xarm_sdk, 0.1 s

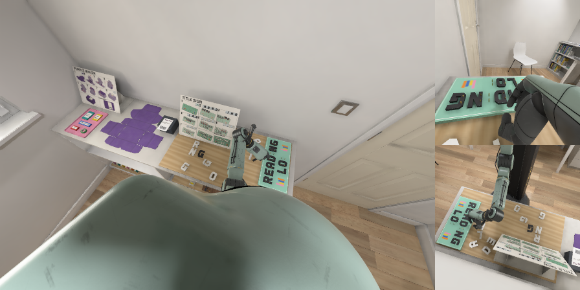R 634 124 69, 44 -6 -90, -13 -99 0, 7, tips 22 38 129, 24 75 131, 8 53 90, -13 48 79. Base. Head 41 58. Camera 82 45 937, 40 34 -85, 65 -76 0
arm.set_servo_cartesian([634.3, 124.3, 68.7, -179.8, -26.3, -7.8])
arm.set_gripper_position(51)
arm.move_thumb(22.5, 37.8, 129.1)
arm.move_index(23.7, 74.8, 130.7)
arm.move_middle(8.2, 52.7, 89.8)
arm.move_ring(-13.3, 48.5, 79.4)
base.move(0.0, 0.0, 0.0)
head.move(40.6, 58.3)

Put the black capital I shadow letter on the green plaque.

arm.set_servo_cartesian([620.1, 127.7, 61.2, -180.0, -28.1, -16.2])
arm.set_gripper_position(46)
arm.move_thumb(22.5, 37.6, 129.0)
arm.move_index(23.8, 74.6, 130.5)
arm.move_middle(8.1, 52.0, 89.7)
arm.move_ring(-13.3, 48.6, 79.3)
base.move(0.3, 0.0, 0.0)
